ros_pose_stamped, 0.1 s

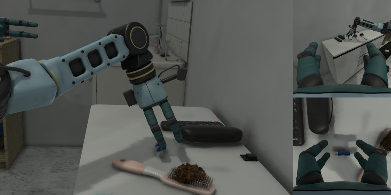R 449 -535 48, 30 -31 -90, -71 -70 0, 65, tips 19 -41 131, 19 41 131, -19 41 131, -19 -41 131. L 447 62 216, 19 -98 -7, -98 -18 -3, 112, tips 19 66 131, 19 -66 131, -19 -66 131, -19 66 131. Camera -117 -916 316, 76 60 -27, 63 -78 6
right_pose: {position: {x: 0.4491, y: -0.5348, z: 0.0485}, orientation: {x: 0.900, y: -0.374, z: 0.205, w: 0.087}}
right_gripper: {position: 0.0654}
right_thumb: {thumb_x: 0.0186, thumb_y: -0.0410, thumb_z: 0.1313}
right_index: {index_x: 0.0186, index_y: 0.0406, index_z: 0.1310}
right_middle: {middle_x: -0.0186, middle_y: 0.0406, middle_z: 0.1310}
right_ring: {ring_x: -0.0186, ring_y: -0.0405, ring_z: 0.1310}
left_pose: {position: {x: 0.4470, y: 0.0619, z: 0.2163}, orientation: {x: 0.556, y: -0.476, z: 0.532, w: 0.425}}
left_gripper: {position: 0.1117}
left_thumb: {thumb_x: 0.0186, thumb_y: 0.0661, thumb_z: 0.1310}
left_index: {index_x: 0.0186, index_y: -0.0662, index_z: 0.1310}
left_middle: {middle_x: -0.0186, middle_y: -0.0662, middle_z: 0.1310}
left_ring: {ring_x: -0.0186, ring_y: 0.0662, ring_z: 0.1310}

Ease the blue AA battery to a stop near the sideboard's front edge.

right_pose: {position: {x: 0.4484, y: -0.5344, z: 0.0424}, orientation: {x: 0.900, y: -0.374, z: 0.205, w: 0.087}}
right_gripper: {position: 0.0661}
right_thumb: {thumb_x: 0.0186, thumb_y: -0.0413, thumb_z: 0.1313}
right_index: {index_x: 0.0186, index_y: 0.0412, index_z: 0.1309}
right_middle: {middle_x: -0.0186, middle_y: 0.0412, middle_z: 0.1309}
right_ring: {ring_x: -0.0186, ring_y: -0.0411, ring_z: 0.1309}
left_pose: {position: {x: 0.4471, y: 0.0618, z: 0.2163}, orientation: {x: 0.555, y: -0.476, z: 0.533, w: 0.425}}
